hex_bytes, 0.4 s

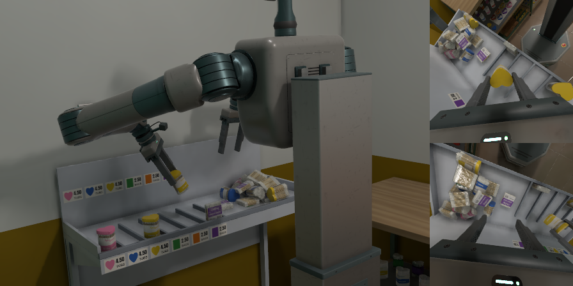R 37 397 1941, -23 97 10, -70 -9 -71, 84. L -178 459 1787, 46 87 19, -7 25 -97, 60. Base. Camera 630, -1 19 98, 100 5 0

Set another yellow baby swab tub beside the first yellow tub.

7CB72289C98795CDEC574620B4869655D5BED678AC800800800
